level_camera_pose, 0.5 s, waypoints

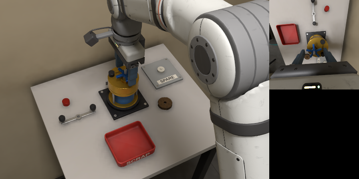R -5 624 578, 0 100 0, -46 0 89, 65. Camera 763, 2 77 64, 100 -3 0
R499656395500600500454500589065

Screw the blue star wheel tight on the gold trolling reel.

R499656395500600500457500590044
